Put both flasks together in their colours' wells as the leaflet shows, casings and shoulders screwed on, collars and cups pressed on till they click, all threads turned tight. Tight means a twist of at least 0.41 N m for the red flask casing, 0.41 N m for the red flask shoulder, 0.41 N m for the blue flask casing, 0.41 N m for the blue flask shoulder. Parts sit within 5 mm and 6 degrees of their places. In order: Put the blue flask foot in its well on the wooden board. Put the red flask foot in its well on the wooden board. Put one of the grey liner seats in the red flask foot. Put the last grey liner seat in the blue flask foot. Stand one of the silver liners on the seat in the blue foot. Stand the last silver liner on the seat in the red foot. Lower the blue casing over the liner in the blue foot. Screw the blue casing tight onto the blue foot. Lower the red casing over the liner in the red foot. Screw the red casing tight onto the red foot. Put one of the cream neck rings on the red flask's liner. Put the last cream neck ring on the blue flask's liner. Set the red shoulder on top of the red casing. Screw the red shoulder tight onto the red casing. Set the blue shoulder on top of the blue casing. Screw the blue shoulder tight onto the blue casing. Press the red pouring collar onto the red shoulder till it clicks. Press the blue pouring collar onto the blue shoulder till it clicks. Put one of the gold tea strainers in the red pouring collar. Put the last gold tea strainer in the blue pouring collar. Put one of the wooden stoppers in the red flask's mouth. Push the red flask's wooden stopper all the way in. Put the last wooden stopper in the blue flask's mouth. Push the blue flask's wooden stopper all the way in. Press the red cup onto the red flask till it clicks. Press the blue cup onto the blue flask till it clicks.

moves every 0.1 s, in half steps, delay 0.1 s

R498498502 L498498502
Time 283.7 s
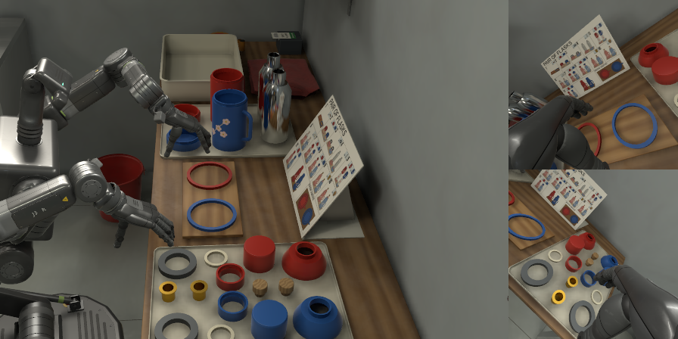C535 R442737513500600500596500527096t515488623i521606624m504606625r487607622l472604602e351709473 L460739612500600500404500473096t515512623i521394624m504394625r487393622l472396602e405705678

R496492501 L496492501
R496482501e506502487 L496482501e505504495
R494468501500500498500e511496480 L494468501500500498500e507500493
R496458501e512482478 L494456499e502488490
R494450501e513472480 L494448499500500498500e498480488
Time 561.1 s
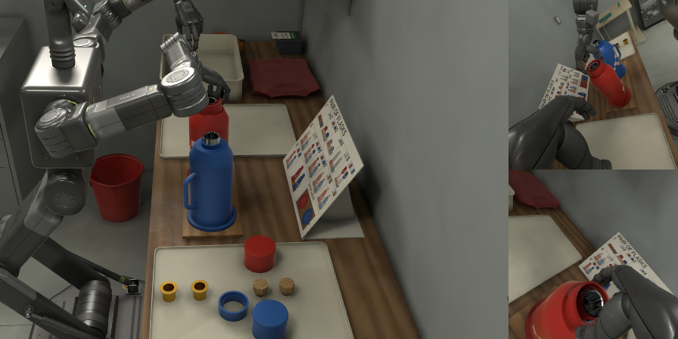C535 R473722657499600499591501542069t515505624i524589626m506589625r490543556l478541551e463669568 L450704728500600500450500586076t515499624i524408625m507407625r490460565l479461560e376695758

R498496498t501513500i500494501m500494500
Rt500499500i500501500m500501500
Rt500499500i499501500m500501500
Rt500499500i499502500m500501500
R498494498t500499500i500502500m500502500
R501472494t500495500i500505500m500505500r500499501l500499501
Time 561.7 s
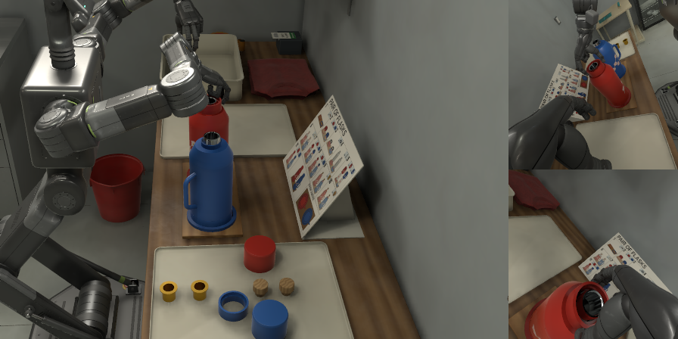C535 R473722658499600500591501542075t515502624i524593626m506592625r490543556l478541551e463669568 L450704728500600500450500587076t515499624i524408625m507407625r490460565l479461560e376695758

R501448484500498500500t500489499i500509500m500512500r500500503l500499504
R506444452500492500500t500488499i500510499m500513500r500498506l500499503e490476449
R511458419500486500500t500493500i500508499m500508500r500499503l501499506e491488413
R517476393500482500500i500503499m500501499r500497504e492510387
R518492385500480500500i500499500m500497499r500498504l501499504e486524378
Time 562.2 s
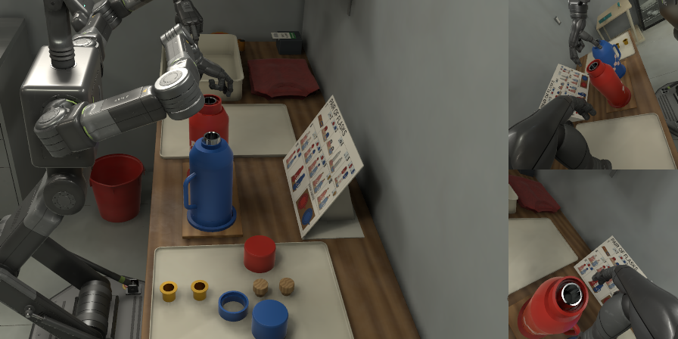C535 R474711646500600500588500548096t515490624i524605625m506605626r490541561l478540557e461665558 L450704728500600500450500587076t515499624i524408625m507407625r490460565l479461560e376695758

R518500385500480500500t500501501i500498501m500497500e478532382
R518500389500480500500e468532385
R518502387500480502500r500501501
R518500387500480500500r500501501
R518500385500482500500r500501501
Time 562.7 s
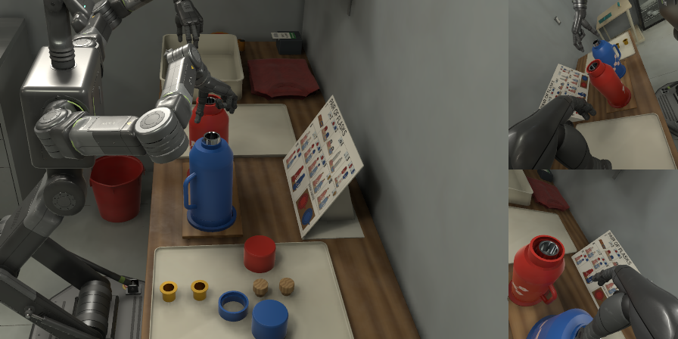C535 R480711614500600500577500564096t515491624i524602625m506602625r490540565l479539559e452676520 L450704728500600500450500586076t515499624i524408625m507407625r490460565l479461560e376695758

R518504385498482500500
R518516389498480500500e433538416
R517530395500480500500
R517548399500482500500
R516560405500484500500
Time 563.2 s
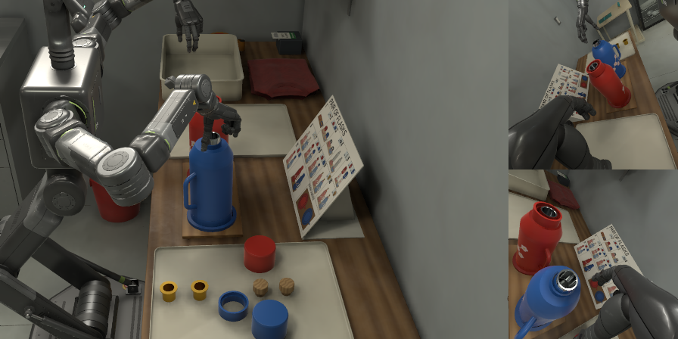C535 R484718586500600500565500576095t515492624i524602625m506602625r490540566l479539559e435687499 L450704728500600500450500587076t515499624i524408625m507407625r490460565l479461560e376695758

R514568409498484500500
R513570413498484500500
R515572413500486500500
R516572411500486500500
R513570413500484500500
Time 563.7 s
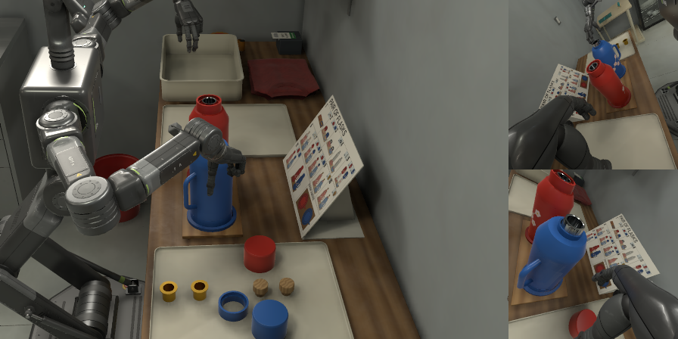C535 R488736563500600500554500584096t515491624i524602625m506602625r490540566l479539559e420697490 L450704728500600500450500586076t515499624i524408625m507407625r490460565l479461560e376695758

R514572411500484500500
R515572413500484500500
R515572413498484500500
R515572413498484500500e492508497
R515572413500484500500e498506500
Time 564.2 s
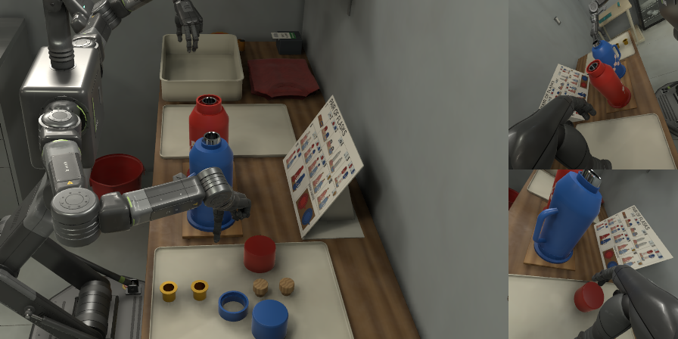C535 R491753542500600500543500590096t515491624i524602625m506602625r490540566l479539559e414700487 L450704727500600500450500587076t515499624i524408625m507407625r490460565l479461560e376695758

R515570413500484498500
R513572415498484500500
R513570415498486500500
R513566423500486500500
R511556443500490498500
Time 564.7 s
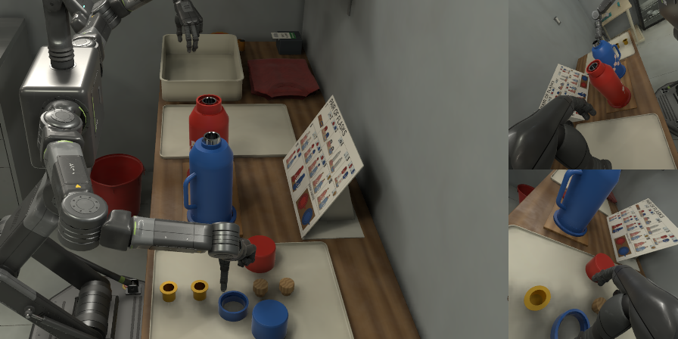C535 R495773518500600501529500596096t515491624i524602625m506602625r490540566l479539559e418705489 L450704727500600500450500587076t515499624i524408625m507407625r490460565l479461560e375695758

R507544468498494498500
R503524486
R500506496498498500500
hold
R500498502500500500500
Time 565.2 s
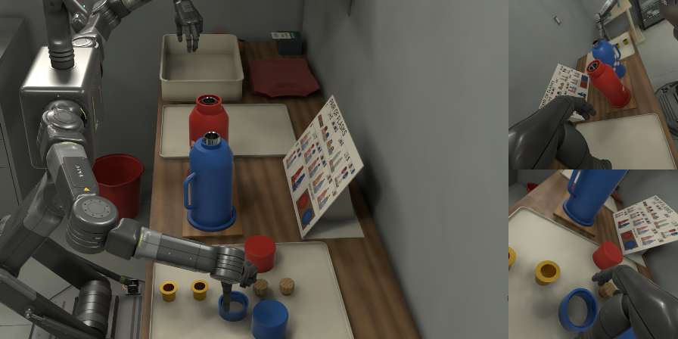C535 R496780514500600500526500597096t515491624i524602625m506602625r490540566l479539559e421707490 L450704727500600500450500586076t515499624i524408625m507407625r490460565l479461560e375695758

R500502502
R502514500
R504526502
R502534502
R500534502
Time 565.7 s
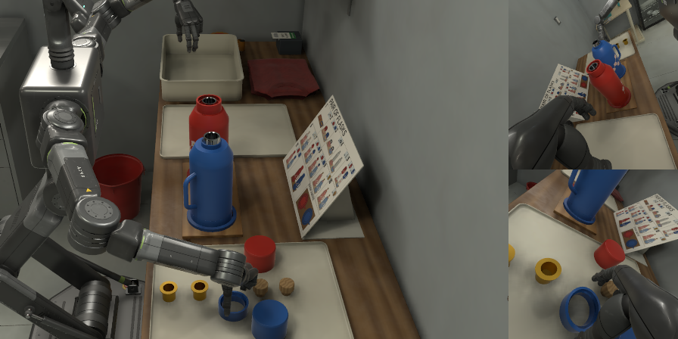C535 R496784514500600500526500596096t515491624i524602625m506602625r490540566l479539559e422709491 L450704727500600500450500587076t515499624i524408625m507407625r490460565l479461560e375695758

R500530500e512506505
R500524500
R500512500
R500504500
hold
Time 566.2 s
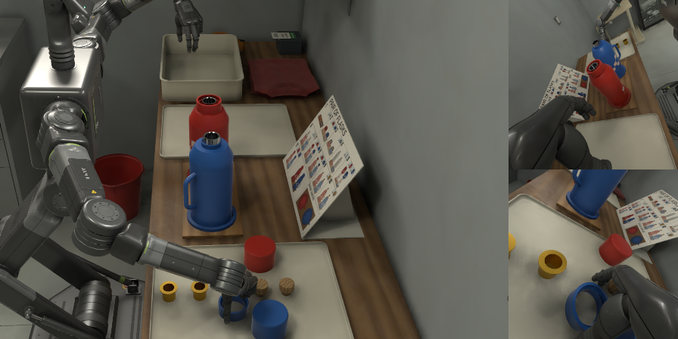C535 R496790514500600500526500596096t515491624i524602625m506602625r490540566l479539559e424711492 L450704727500600500450500587076t515499624i524408625m507407625r490460565l479461560e376695758

hold
hold
hold
R500498502
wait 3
Rt500508501i500495500m500495500
Rt500513501i500490500m500489500
Rt500513500i500489500m500488500
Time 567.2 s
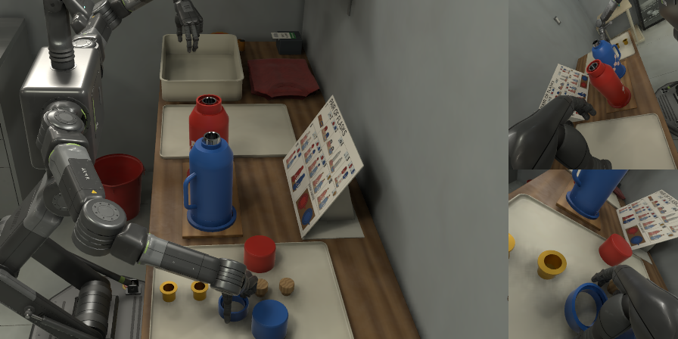C535 R496790514500600500526500596083t515498625i524596626m506597625r490540566l479539559e424711492 L450704727500600500450500587076t515499624i524408625m507407625r490460565l479461560e376695758

Rt500510500i500490500m500488500
Rt499502500i500489500m500497500
Rt500507500i500499500
Rt501520499i499497500m500494499r500500498l500501498
Rt502532498i499492501m500489499r500500497l501500497
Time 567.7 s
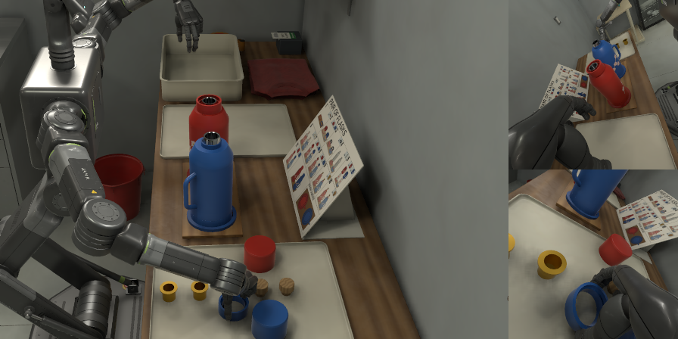C535 R496790514500600500526500596072t515504624i524591626m506591625r490540565l479539559e424711492 L450704727500600500450500587076t515499624i524408625m507407625r490460565l479461560e376695758

Rt502531497i499487500m500486498l501500497
Rt501530497i499483500m500482498r500500497l501501498
Rr500500497l501500498
Rl500500498
Rt502531496m500483498r500500497l500500498
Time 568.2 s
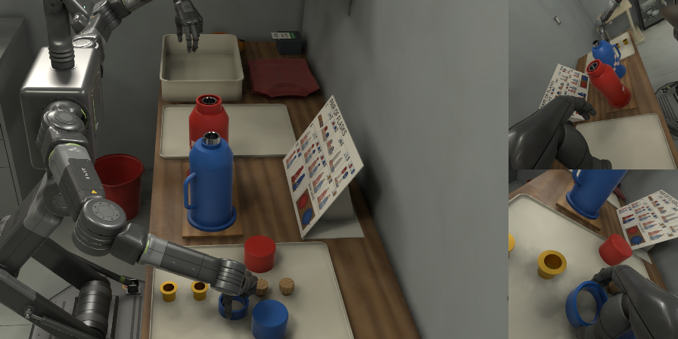C535 R496790514500600500526500596070t515506625i524590626m506591625r490540561l479540555e424711492 L450704727500600500450500587076t515499624i524408625m507407625r490460565l479461560e376695758

R500500500
R500486504r500501497l500501498
R499458508
R496432524498504502500
R490418549498508502500r500501499l500501498
R486414571498512502500
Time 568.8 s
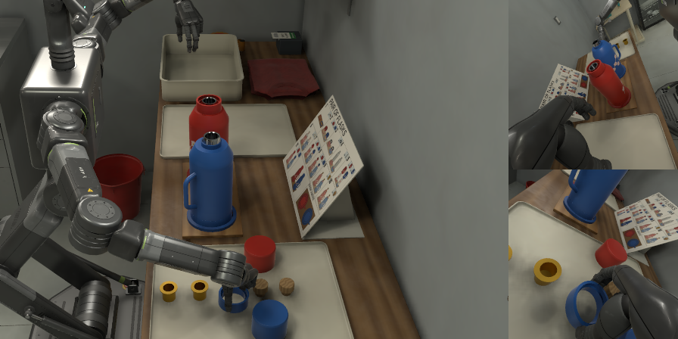C535 R496780518500600499528501596070t516506625i524590626m506591625r490541557l478541552e419706490 L450704727500600500450500587076t515499624i524408625m507407625r490460565l479461560e376695758

R485416579498514502500
R485420583498514502500r499501499
R485420583498514502500
R485420583498514502500e504476500
R485420583498514504500
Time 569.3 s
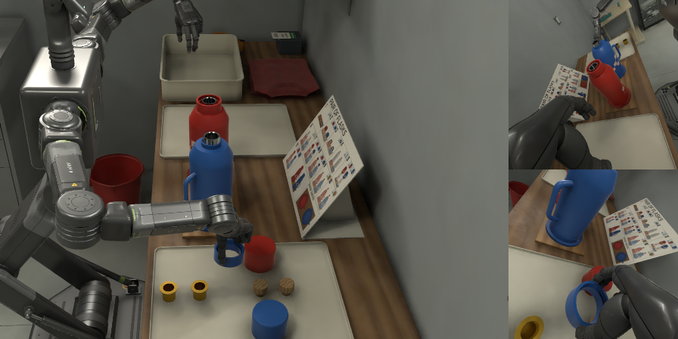C535 R492759538499600497539504592070t516506625i524590626m506591625r490542556l478542551e416700488 L450704727500600500450500587076t515499624i524408625m507407625r490460565l479461560e376695758

R485420581498512504500
R485420583498512502500
R485422581498514502500
R485420583498514502500
R487420581498514502500
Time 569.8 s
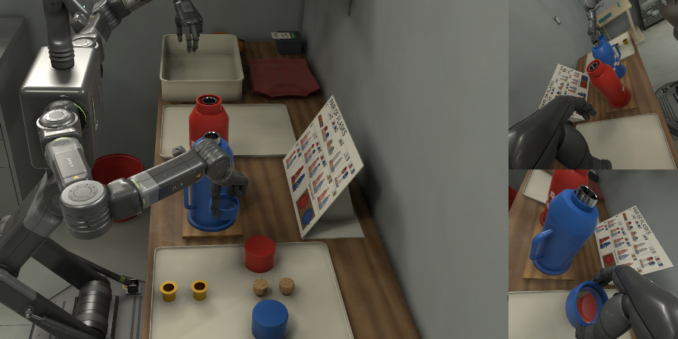C535 R488738560496600494550507586070t516506625i524590626m506591625r490542556l478542551e423695491 L450704727500600500450500587076t515499624i524408625m507407625r490460565l479461560e376695758

R485420581498514504500
R485420581498514504500e555460537
R485422581498514502500e555452543
R485424583498514502500e556446551
R483428587498514502500e559444563
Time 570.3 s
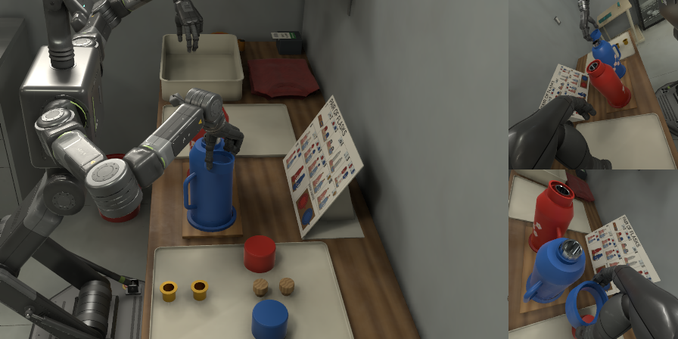C535 R484718581494599492560510579070t516506625i524590626m506591625r490542556l478542551e437684501 L450704728500600500450500587076t515499624i524408625m507407625r490460565l479461560e376695758

R484440593498514502500e556442569
R482464597496516504500
R485490583498514504500
R489514557500510502500
R494522526500506500500
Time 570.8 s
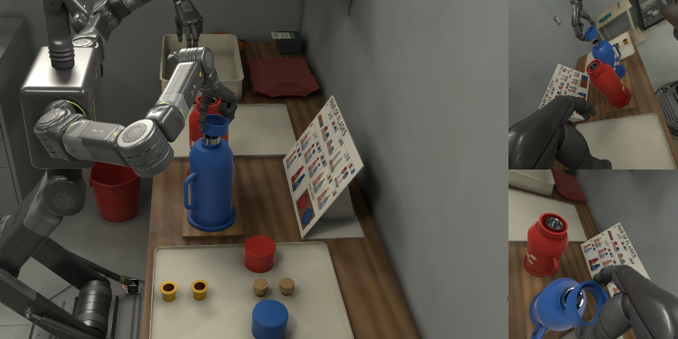C535 R480708603491599490568514572070t516506625i524590626m506591625r489542556l478542551e448674516 L450704728500600500450500586076t515499624i524408625m507407625r490460565l479461560e376695758

R497514506
hold
hold
R498498498
R498506498t503543491i497477498m501477496r500501500
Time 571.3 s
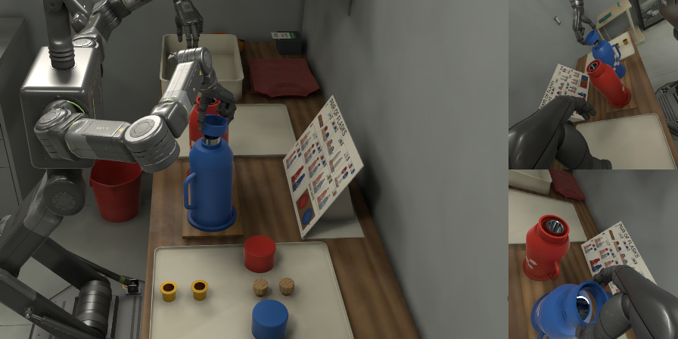C535 R479711607490599490570514570070t516506625i524590626m506591625r490542556l478542551e450674518 L450704728500600500450500587076t515499624i524408625m507407625r490460565l479461560e376695758

R498518498500500498500t503546489i497475498m500475495
R498528498500500496500t504547489
R498532498498500496500t504547488m500475495
R498526498
R498516498500500498500t503547488i498475498
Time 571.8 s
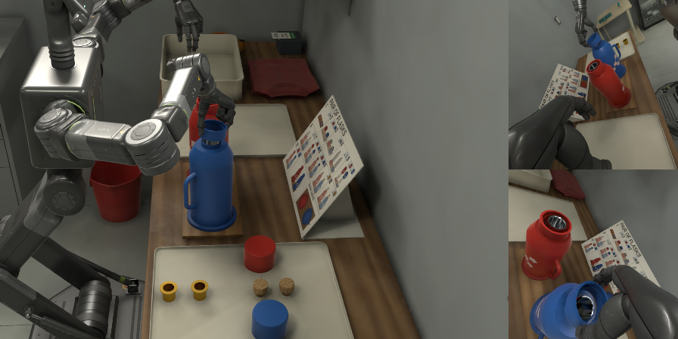C535 R479716607492599489571513570069t516506625i524590626m506590625r490543556l478542551e451676518 L450704728500600500450500586076t515499624i524408625m507407625r490460565l479461560e376695758

R498510496
R497506494
R495504494
R495502494
R495502494502500498500
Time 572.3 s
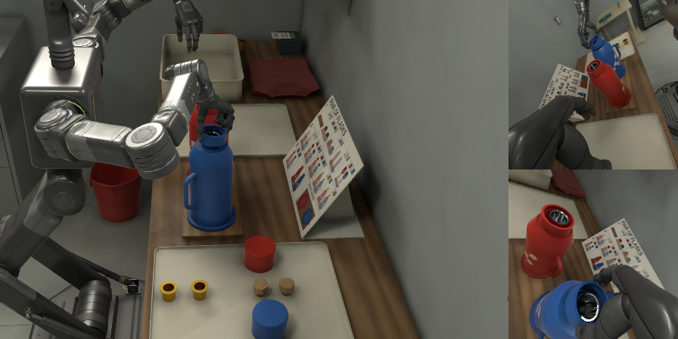C535 R478719606493599489571512570069t516506625i524590626m506590625r490543556l478542551e450678517 L450704728500600500450500587076t515499624i524408625m507407625r490460565l479461560e376695758

R497502494506500495500
R497502494511500491500
R497502494511500489500
R496502496509500489500
R498502498507500493500
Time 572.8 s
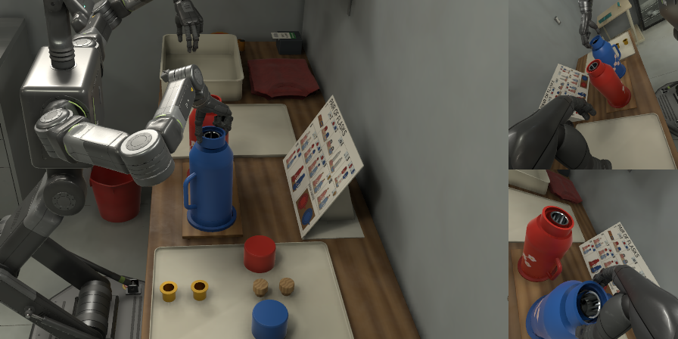C535 R477720605499600495571504570069t516506625i524590626m506590625r490543556l478542551e448680513 L450704728500600500450500587076t515499624i524408625m507407625r490460565l479461560e376695758

R500504500506500497500
R500508500
R500512498
R500512498
R500512498500500500500
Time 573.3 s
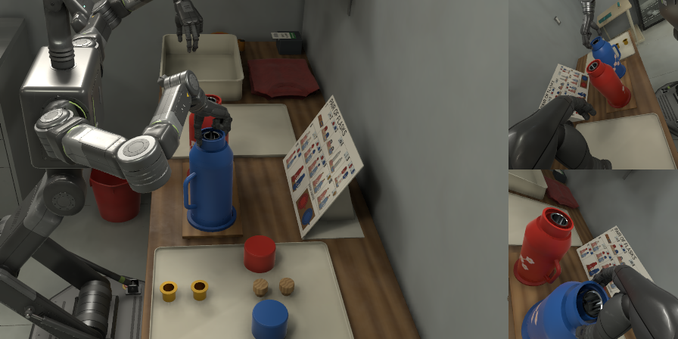C535 R477722606503600500571498570069t515506624i524590626m506590625r490543556l478542551e447682511 L450704728500600500450500587076t515499624i524408625m507407625r490460565l479461560e376695758

R500518498
R500522498e500502500
R500526498
R500528496
hold
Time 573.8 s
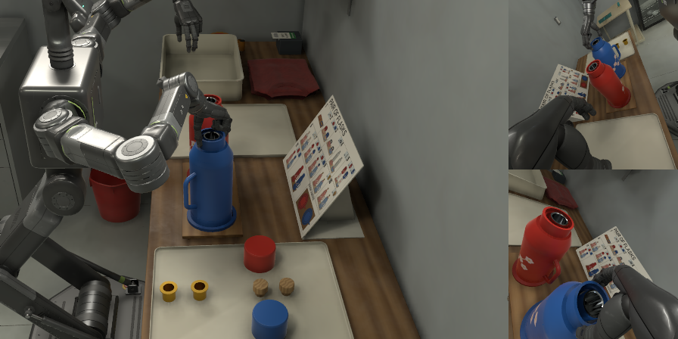C535 R477723606504600500571497570068t515506624i524589625m506590625r490543556l478542551e446682510 L449704728500600500450500587076t515499624i524408625m507407625r490460565l479461560e375695758

hold
hold
R500516498
R500508498
R500500498
R500492498
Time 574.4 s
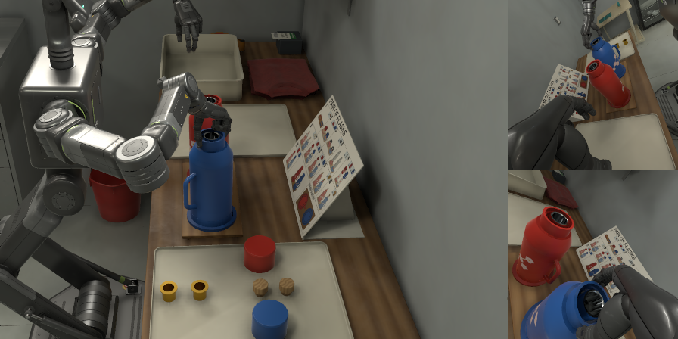C535 R477723606503600500571498570069t515506624i524589625m506590625r490543556l478542551e446682510 L450704728500600500450500586076t515499624i524408625m507407625r490460565l479461560e375695758

R500492498
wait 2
R498496498t502537493i499482499m500482497
Rt500513500i499494500m500494500
Rt500499500i500501500m500501500
Rt500499500i500501500m500501500
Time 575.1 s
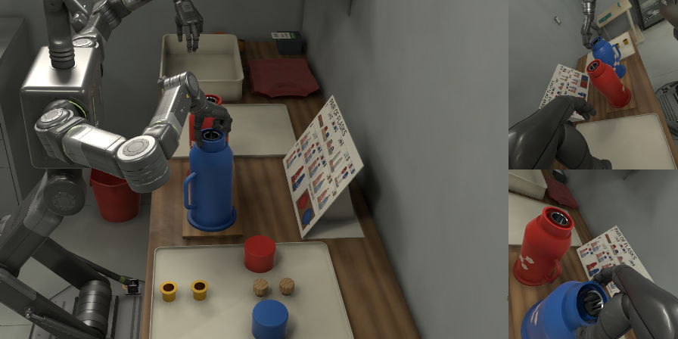C535 R477722606503600500571498570072t515504624i524590625m505591625r490543556l478542551e446682510 L450704728500600500450500587076t515499624i524408625m507407625r490460565l479461560e376695758

R500498498t500499500i500502500m500502500
R500494498t500499500i500502500m500502500
R499472494t500496499i500505500m500505500r500499501l500499501
R499448484t501489499i500510500m501510500r500500503
R498446454500498500500t501487499i499510499m501513500r500499504l500499504
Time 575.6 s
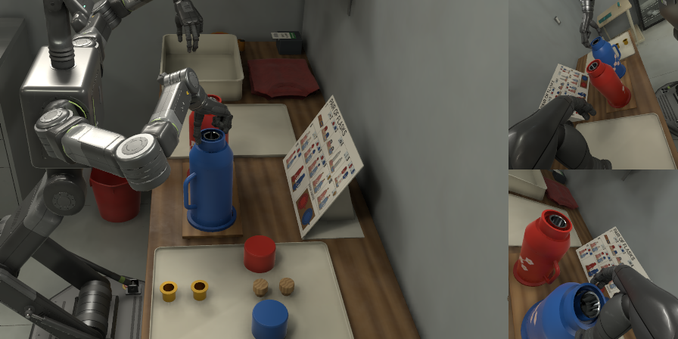C535 R477718605503600500571498570080t515500624i524595625m505595625r490542557l478541551e446681511 L450704728500600500450500587076t515499624i524408625m507407625r490460565l479461560e376695758

R497458419500494500500t500492500i500508499m501508500
R495482395500492502500t500498501i500503500m500502500r500497504l501499506
R494506387500494502500t500502501i500499501m500498500r500498504l501500503e414530428
R495534393500494502500m500497500l500500503
R496554403500494502500r500500502l500500502
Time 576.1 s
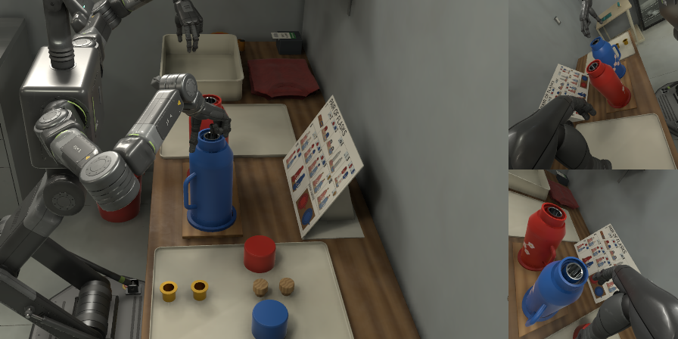C535 R476714580502600500568499574096t515491624i524603625m506603625r490540563l478540557e426686494 L450704727500600500450500587076t515499624i524408625m507407625r490460565l479461560e376695758

R497572415500494502500r500500502
R497582421500494500500
R497586423
R497586423500496502500r500500501l501499501
R498586424500494502500
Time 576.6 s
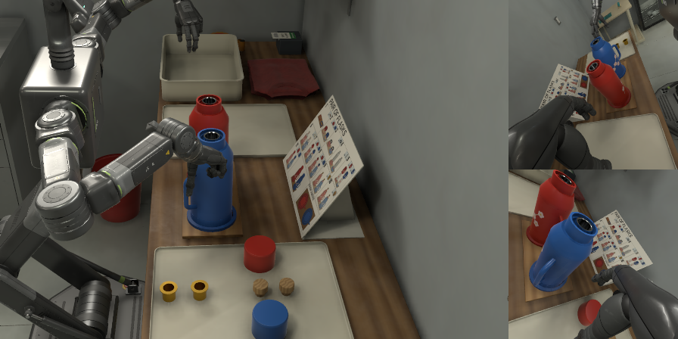C535 R475735559501600500564499577095t515491624i524601626m506602625r490540565l478539559e406696485 L450704728500600500450500587076t515499624i524408625m507407625r490460565l479461560e376695758

R498586426
R498586426498496500500
R498586426498494500500
R498586424500494500500
R498584426500496500500
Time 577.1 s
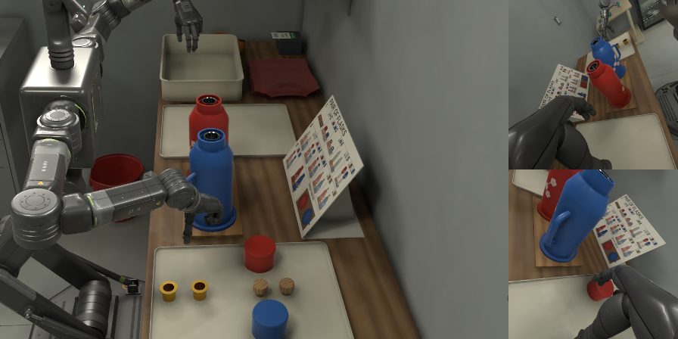C535 R474758540501600500560499580095t515491624i524601626m506602625r490540566l479539560e394698483 L450704727500600500450500587076t515499624i524408625m507407625r490460565l479461560e376695758

R498584426500496502500
R498580434500496502500
R500566452500496500500
R500548472
R501526488
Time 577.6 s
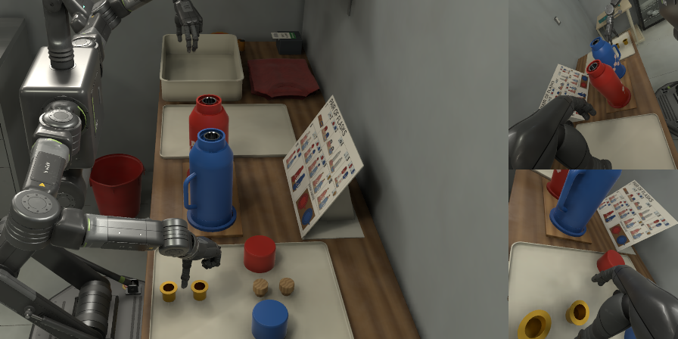C535 R473775526500600501558500581095t515491624i524601626m506602625r490540566l479539560e394699483 L450704727500600500450500587076t515499624i524408625m507407625r490460565l479461560e376695758

R500510496498500500500
hold
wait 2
R502498500
hold
R504498502
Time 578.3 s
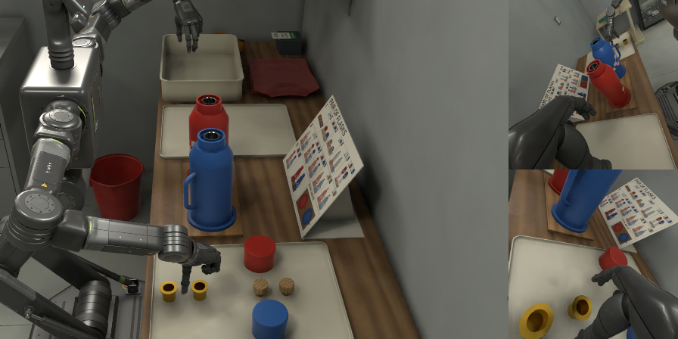C535 R473778525500600500558500582095t515491624i524601626m506602625r490540566l479539560e394699483 L450704727500600500450500587076t515499624i524408625m507407625r490460565l479461560e376695758

hold
hold
hold
R502504500t500506500i500498499m500494500
R502510500t500511500i500492499m500489500
R502516500t500512500m500488500
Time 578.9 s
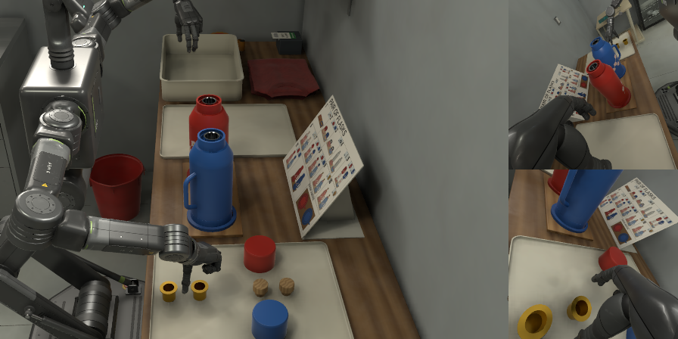C535 R474778525500600500558500582089t515495625i523598627m506599625r490540566l479539560e395699483 L450704727500600500450500587076t515499624i524408625m507407625r490460565l479461560e376695758

R502516500t500511500i500495498m500488500
R502516500t500505500i500493499m500495500
R502520500t500505500i500494500m500495500
R502524500t500503500i500494500
R500526500t500503500i500499500m500498500l500500499
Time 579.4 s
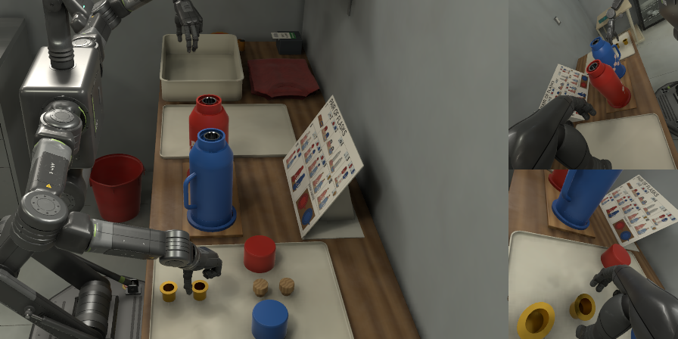C535 R474783525500600500558500582063t515508624i523587625m506586625r490540566l479539560e398700483 L450704727500600500450500587076t515499624i524408625m507407625r490460565l479461560e376695758

R502528500t500507500i500497501m500496500r500501498l500501498
R502528500t500501500i500498500m500499500r500501500l500501500
R500518500l500500501
R500506500r500500501
Rm500501500
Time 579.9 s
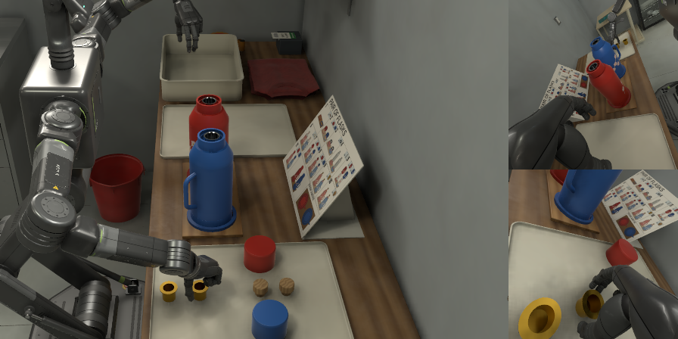C535 R474789525500600500558500582057t515511625i523583625m506583625r490541566l478539560e400701484 L450704727500600500450500587076t515499624i524408625m507407625r490460565l479461560e376695758

hold
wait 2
Rt500505500i500494500m500494500
Rt500511500i500489500m500489500
Rt500512500i500488500m500488500
Rt500511500i500488500m500488500
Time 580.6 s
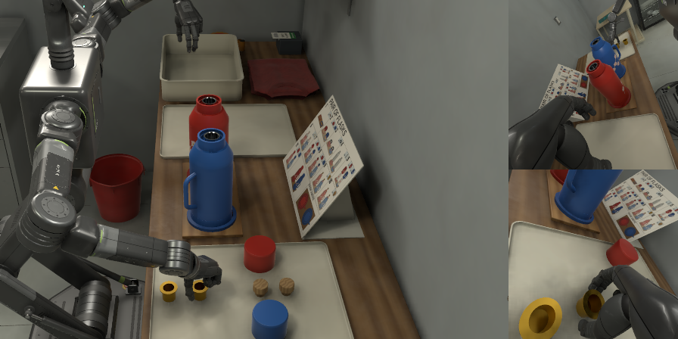C535 R474789525500600500558500582040t515519625i523574625m506574625r490540566l478539560e400701484 L450704727500600500450500587076t515499624i524408625m507407625r490460565l479461560e376695758

Rt500510500i500489500m500488500
Rt500510500i500490500m500493500
Rt500502499i500500499m500500499
Rt501507498i499499499m500499498r500500498l501500498
Rt501511496i499497498m500496497r500500497
